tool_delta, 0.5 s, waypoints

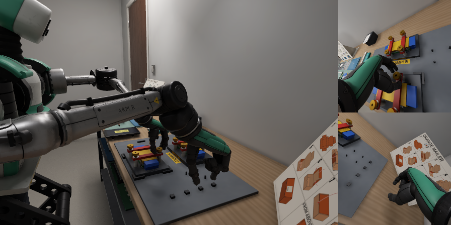R 85 254 426, 2 100 1, 91 -2 41, 17, tips 15 24 124, 15 69 126, 6 44 74, -10 40 66, -21 39 60. L -40 320 741, 1 100 1, -57 1 -82, 34, tips 16 -22 125, 24 -71 125, 7 -71 125, -10 -40 66, -22 -40 59. Base. Camera 400, 0 23 97, 100 -1 0

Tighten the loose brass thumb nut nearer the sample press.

R500500500500500500501t500500500i501499500m500500500r500500500l501500499 L502500500500500501491t499498500i500508500m500509500r500499500l501501501 B500500500
